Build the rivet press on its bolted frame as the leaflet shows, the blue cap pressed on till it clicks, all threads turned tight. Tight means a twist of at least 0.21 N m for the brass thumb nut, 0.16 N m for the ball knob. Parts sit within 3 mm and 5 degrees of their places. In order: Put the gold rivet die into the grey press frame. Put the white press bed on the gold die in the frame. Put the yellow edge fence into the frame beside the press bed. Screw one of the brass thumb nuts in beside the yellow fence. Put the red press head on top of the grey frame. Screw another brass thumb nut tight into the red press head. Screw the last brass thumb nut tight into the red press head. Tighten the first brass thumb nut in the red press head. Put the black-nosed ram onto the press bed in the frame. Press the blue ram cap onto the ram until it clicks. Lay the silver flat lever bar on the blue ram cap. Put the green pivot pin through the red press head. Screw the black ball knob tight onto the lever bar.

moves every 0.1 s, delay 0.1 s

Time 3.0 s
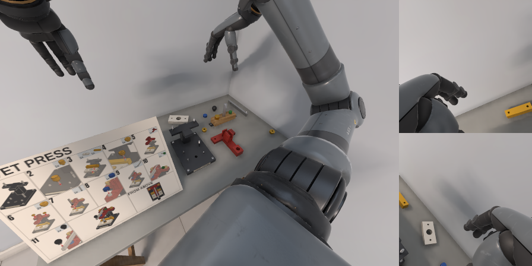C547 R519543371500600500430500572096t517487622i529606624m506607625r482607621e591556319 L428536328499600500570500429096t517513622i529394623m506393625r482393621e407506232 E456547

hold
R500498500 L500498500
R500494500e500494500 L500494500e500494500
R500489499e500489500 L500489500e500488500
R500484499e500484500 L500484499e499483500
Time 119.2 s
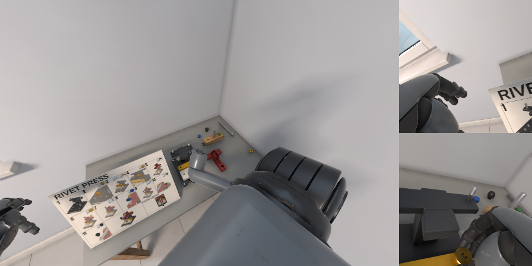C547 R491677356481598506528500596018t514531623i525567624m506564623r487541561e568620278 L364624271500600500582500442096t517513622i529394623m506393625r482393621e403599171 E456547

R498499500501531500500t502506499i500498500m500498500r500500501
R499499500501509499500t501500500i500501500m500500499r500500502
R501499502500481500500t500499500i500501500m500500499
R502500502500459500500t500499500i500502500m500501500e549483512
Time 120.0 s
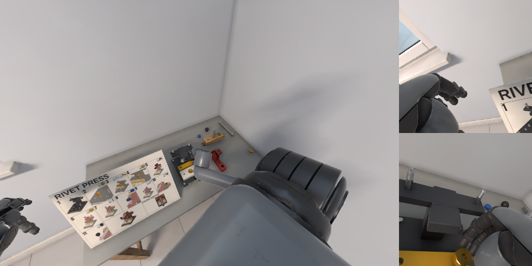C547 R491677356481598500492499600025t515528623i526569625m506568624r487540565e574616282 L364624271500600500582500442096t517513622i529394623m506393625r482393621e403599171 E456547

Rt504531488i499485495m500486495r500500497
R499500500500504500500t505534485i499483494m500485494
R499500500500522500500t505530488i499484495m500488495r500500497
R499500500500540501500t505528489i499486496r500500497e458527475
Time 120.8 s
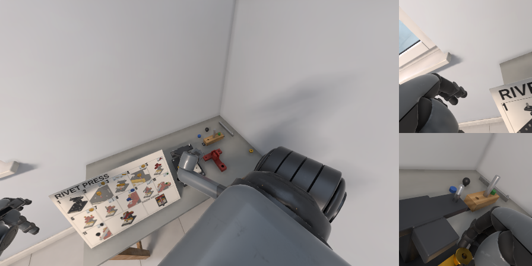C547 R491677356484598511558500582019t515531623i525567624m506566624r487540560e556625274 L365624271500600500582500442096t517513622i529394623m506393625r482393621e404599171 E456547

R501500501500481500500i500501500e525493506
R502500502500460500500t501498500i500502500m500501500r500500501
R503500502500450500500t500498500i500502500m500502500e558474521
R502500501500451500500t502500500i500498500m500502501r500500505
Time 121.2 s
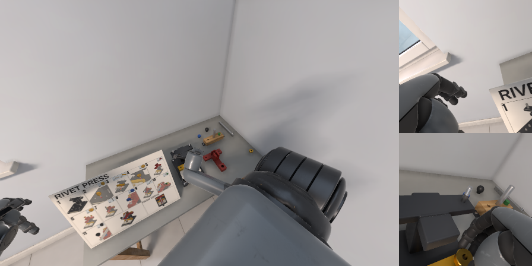C547 R491677356481598504516499599025t515527623i526569624m506568624r487540562e569619279 L364624271500600500582500442096t517513622i529394623m506393625r482393621e403599171 E456547

R501500500500469500500t502500500i500496500
R500500500m500501501
Rt501505500i500499500m500498500
R500500499500504500500t501516496i500494498m500492497r500500498
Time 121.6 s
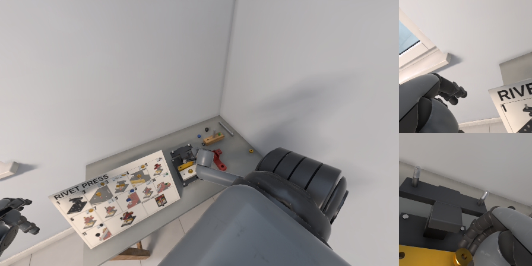C547 R491677356481598499489499599025t517527623i525567625m506569625r487540566e576614283 L364624271500600500582500442096t517513622i529394623m506393625r482393621e403599170 E456547

R500500499500521500500t502517495i499493498r500500497
R500500500500540501500t501514496e458526477
R499499500500550500500t502515495i499492498r500500497
R498499500500548500500t502512497i500494499m500496499
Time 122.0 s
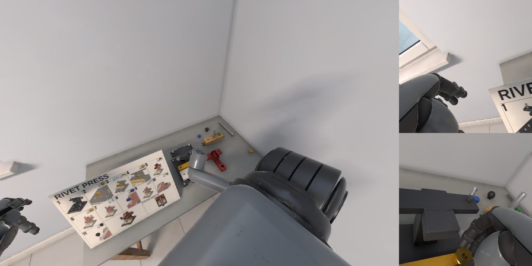C547 R491677356481598506529500596020t517530623i525567624m506566623r487540564e568620277 L364624271500600500582500442096t517513622i529394623m506393625r482393621e403599171 E456547

R499499500500530500500t501504499i500498500m500499500r500500501
R500499500500508499500t501500500i500501500m500501500
R502500501500481499500t501498500i500501500e525493507
R502500502500459500500t501498500i500502500m500502500
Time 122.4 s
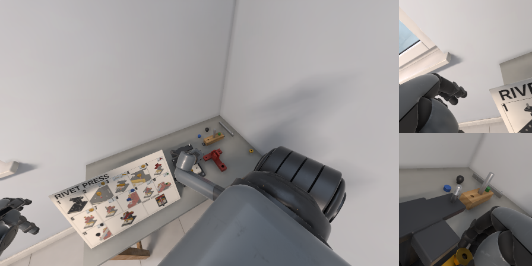C547 R491677356484598511557500582022t516529623i525568625m506567624r487540564e552626273 L365625271500600500582500442096t517513622i529394623m506393625r482393621e404599171 E456547

R502500501500449500500i500502500m500502500e559475520
R502500501500451500500i500498500m500499501r500500503
R501499501500469500500t500506499m500498500r500500502
R500499500t501520494i499490497m500491497r500500499
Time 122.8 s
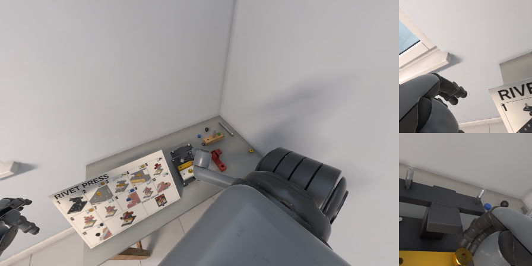C547 R491677356482598500493499600025t517527623i525568625m506568624r487540566e573617281 L364624271500600500582500442096t517513622i529394623m506393625r482393621e403599171 E456547

Rt503533487i499484495m500486494r500500497
Rt504534486i499483494m500486494
Rt505531487m500487495r500500497
Rt505526490i499485495m500490496r500500497
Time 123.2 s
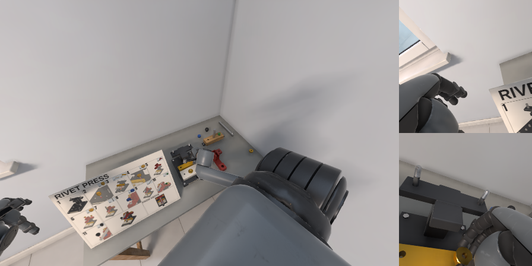C547 R492677356481598499489499599018t515531623i525567624m506565623r487540563e576615283 L365624271500600500582500442096t517513622i529394623m506393625r482393621e404599171 E456547

R500499501500503501500t505523491i499486496m500491497
R499500500500521501500t505521493i499488497m500493498r500500497e480514487
R498500500500541500500t504519494i499489498m500494498
R498499499500550500500t504518494i499490497m500495498r500501497
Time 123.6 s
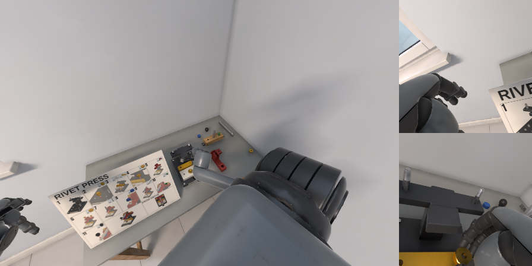C547 R491677356481598504519500598019t516530623i525567624m506565623r487540559e567620277 L364624271500600500582500442096t517513622i529394623m506393625r482393621e403599171 E456547

R498499499500548500500t502513496i499493498m500497498e443520486
R498500500500531499500t501504499i500498499m500499499r500500501
R500500500500509499500t500499500i500501500m500499500
R501499501500481500500t501499500m500500501
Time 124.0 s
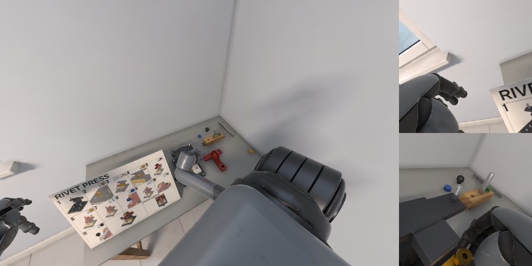C547 R491678356485598512561500580021t515529623i525567624m506566623r487541559e553625273 L365625271500600500582500442096t517513622i529394623m506393625r482393621e404599171 E456547

R502500501500459500500t501499500i500502500m500501500e549485510
R502500501500449500500t501498500i500503500m500502500
R501500501500451500500t501499500i500498500m500501500r500500507e553470527
R501500501500470500500t501505499m500498500
